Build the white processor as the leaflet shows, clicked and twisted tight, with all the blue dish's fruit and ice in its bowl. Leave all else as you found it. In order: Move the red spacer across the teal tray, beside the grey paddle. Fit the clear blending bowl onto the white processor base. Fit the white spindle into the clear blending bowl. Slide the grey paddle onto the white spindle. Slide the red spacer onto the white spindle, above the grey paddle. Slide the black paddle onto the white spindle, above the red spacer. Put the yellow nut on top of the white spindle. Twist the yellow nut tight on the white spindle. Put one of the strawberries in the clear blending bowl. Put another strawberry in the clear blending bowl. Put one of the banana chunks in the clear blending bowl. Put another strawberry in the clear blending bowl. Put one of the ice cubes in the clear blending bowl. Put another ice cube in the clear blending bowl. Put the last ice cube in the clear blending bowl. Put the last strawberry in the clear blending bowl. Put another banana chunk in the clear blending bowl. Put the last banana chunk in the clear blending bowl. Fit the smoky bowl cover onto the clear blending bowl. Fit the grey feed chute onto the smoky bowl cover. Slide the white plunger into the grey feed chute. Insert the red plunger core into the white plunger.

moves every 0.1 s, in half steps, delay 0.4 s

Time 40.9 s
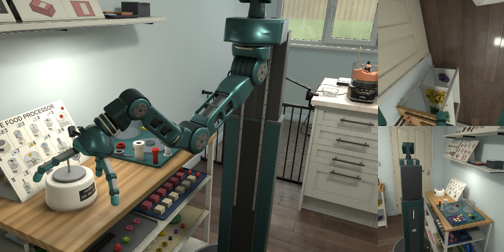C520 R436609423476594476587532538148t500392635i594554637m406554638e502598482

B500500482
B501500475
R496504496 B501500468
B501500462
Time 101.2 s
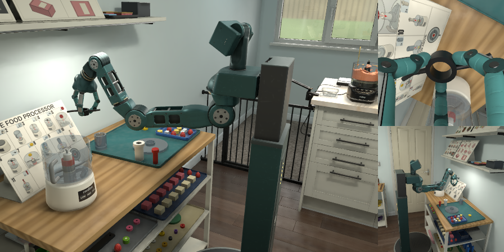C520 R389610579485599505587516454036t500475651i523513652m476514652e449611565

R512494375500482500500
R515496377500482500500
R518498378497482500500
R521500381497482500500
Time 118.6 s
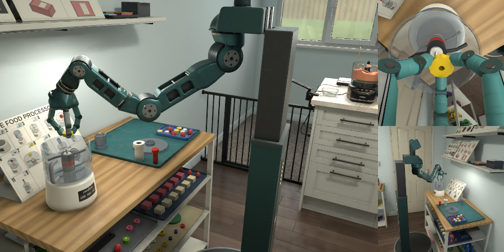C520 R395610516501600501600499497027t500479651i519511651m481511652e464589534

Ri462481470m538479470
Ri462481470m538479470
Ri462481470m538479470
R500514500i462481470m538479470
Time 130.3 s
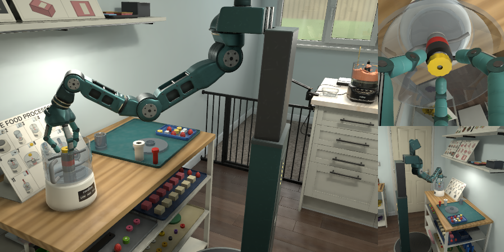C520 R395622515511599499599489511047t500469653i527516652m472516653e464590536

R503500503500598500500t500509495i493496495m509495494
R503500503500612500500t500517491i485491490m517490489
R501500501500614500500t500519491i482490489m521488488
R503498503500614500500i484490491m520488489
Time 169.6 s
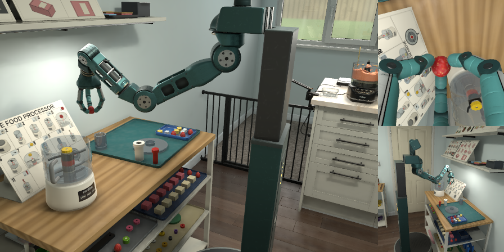C520 R399606568501600500548499412023t500480652i517510652m483510652e460588555

R499520381499474501500
R503526402499478501500
R503536438499486501500
R501534472
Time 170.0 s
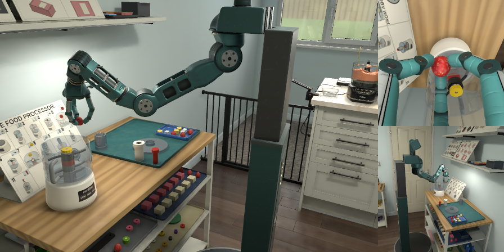C520 R397609541501600500565500424023t500480652i517510652m483510652e461588540

R500518492
hold
hold
Rt500507497i491494495m510494495
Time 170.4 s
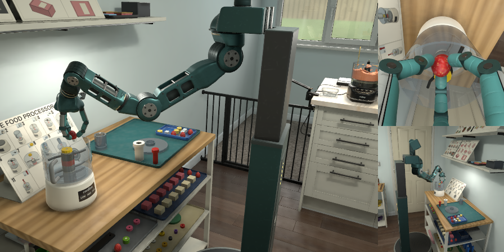C520 R397616526500600500573500432023t500480652i517510652m483510652e464589533

R500496500t500503499i496498498m504498498
R500494500t500499500i501500500m499500500
R500490503t500499500
R500472506t500498500i501501500m499501500
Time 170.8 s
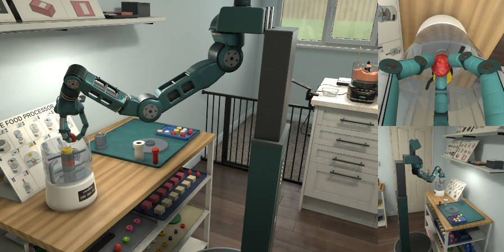C520 R397616526500600500573500432023t500480652i517510652m483510652e465590533

R499454514t500498500i502501500m498501500
R499452552501506501500t500496500i503502500m497502500
R500460595501514501500i504502500m496502500
R504476619500518503500t500497500
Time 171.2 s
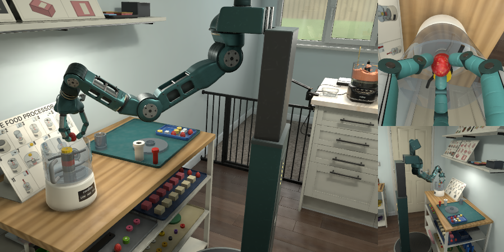C520 R397613526500600500573500432027t500478652i519511652m481511652e464588533

R507486626501520504500
R513494627503520503500
R517496625503520503500t500499500
R525500624501522501500
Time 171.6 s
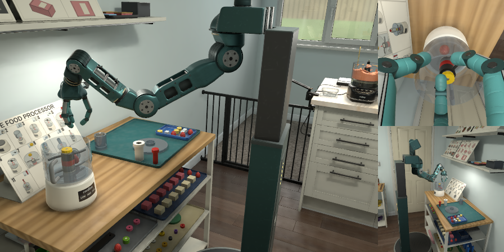C520 R397605543498600500567501426035t500474652i522513652m477513652e461588542

R532504623501524501500i501500500
R539508622501526501500
R546512618501526501500
R553518614501528501500
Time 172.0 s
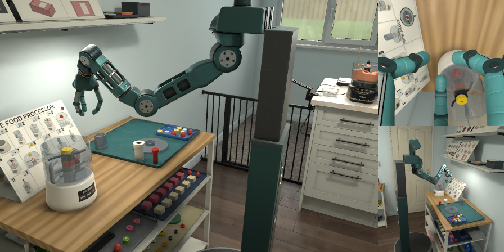C520 R401604571496600502555504416037t500473652i523513652m477513652e462592556

R559520609501528501500
R565524606500528500500
R571528601500528500500
R577532595500530500500
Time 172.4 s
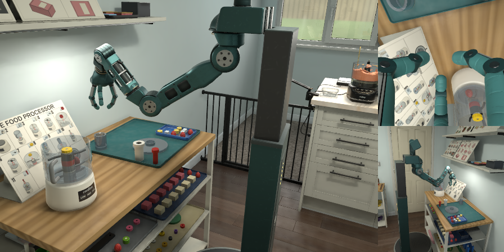C520 R412607597495600503537505407038t500473652i524514652m477513652e467597570

R581536591499530499500
R586538587499530499500
R589540579500530497500
R593544575500530497500
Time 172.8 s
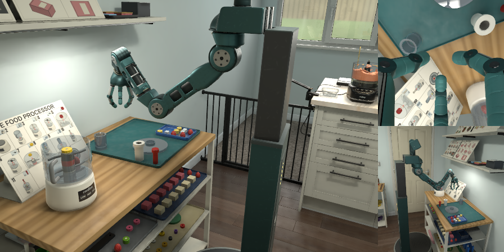C520 R427613618495600503516504401038t500473652i524514652m477513652e475604582

R595544570499530499500
R598546568497530497500
R598546565497530497500
R598548565500530497500
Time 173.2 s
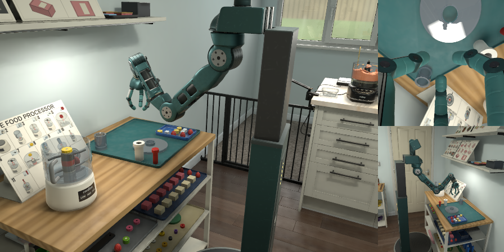C520 R447622636496600503493503400038t500473652i524514652m477513652e487610590

R598548565500530497500
R598548565497528497500
R595550562497528497500
R585560555500526497500
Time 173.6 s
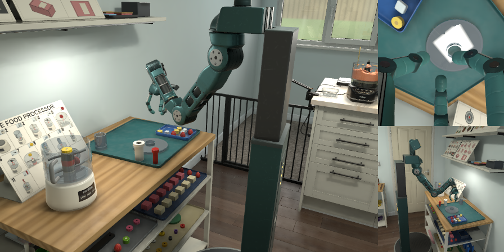C520 R469632650498600502471501404038t500473652i524514652m477513652e500615594

R568572544500520497500
R540570526
R515556511501504499500
R501530501503502500500
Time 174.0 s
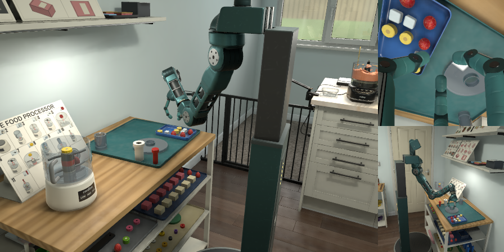C520 R490643663500600500451500413038t500473652i524514652m477513652e510618598

hold
hold
hold
R500520500500492500500
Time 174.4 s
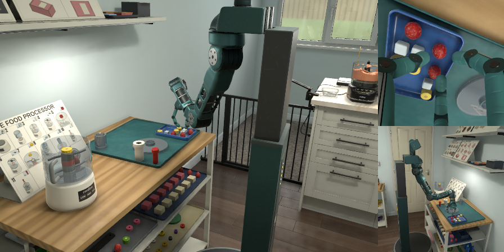C520 R495655666501600500447500415038t500473652i524514652m477513652e514620596

R500540500499486501500
R500546500499490501500
R500544500500496500500
R500536500
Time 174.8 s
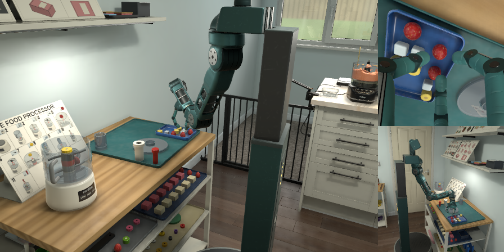C520 R495657667500600500449500414038t500473652i524514652m477513652e515620596

R499528499
R499516499
hold
hold
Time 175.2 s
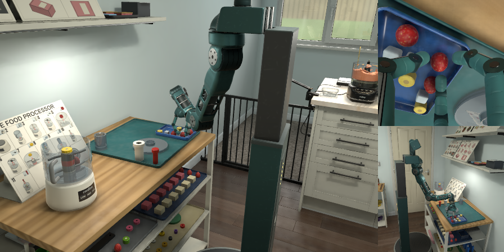C520 R495666667500600499453499412038t500473652i524514652m477513652e516622594

Rt500502500i499499500m502499500
Rt500504500i497498500m504498500
hold
Rt500504500i497498500m504498500
Rt500504500i497498500m504498500
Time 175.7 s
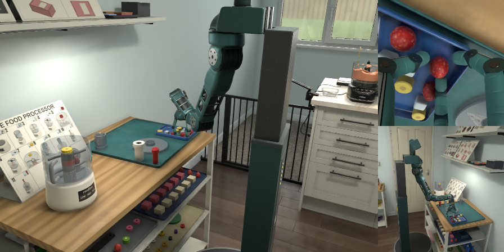C520 R495668666500600500453500412037t500473652i523513652m477513652e516622593

Rt500499500i497498500m500500501
Ri497498500m499500500
Ri496498500
hold
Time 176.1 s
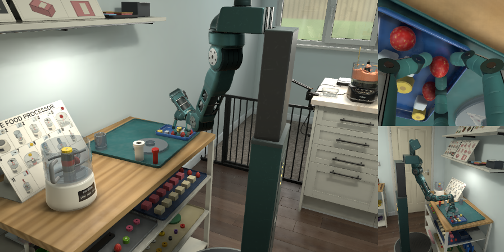C520 R495668666500600500453500412028t500477652i520511652m481511653e516622593

Ri496498500
Ri499500500m502499499
Rt500504499i496498498m506496498
R500498500t500507498i493496496m510494496
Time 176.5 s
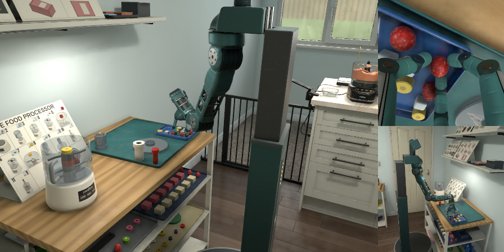C520 R495668666500600500453500412027t500476652i516509652m480512653e516622593

R500478500t500507497i491495495m510494495
R496456496500498500500m509495496
R477438481500492500500
R455432460500484500500t500506498m509495496
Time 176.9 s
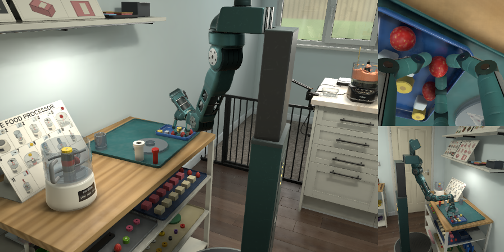C520 R495668666500600500453500412024t500477652i514508652m482511652e516622593

R435436441500476500500t500507497m510494495
R422446427499472499500t500508497i490494495m511494495
R415448423499470499500t500509497i489493494m512493494
R414448424499468501500
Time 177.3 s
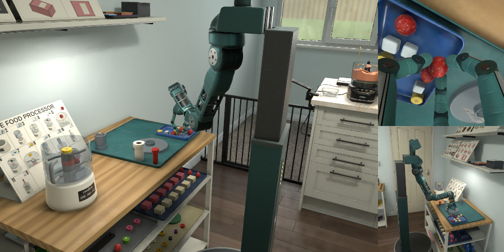C520 R490656662500600500458500409023t500477652i514508651m482510652e514621593

R414448424499468501500t500509496
R415448423497468500500m513493494
R415448423497468500500
R414448424499468501500
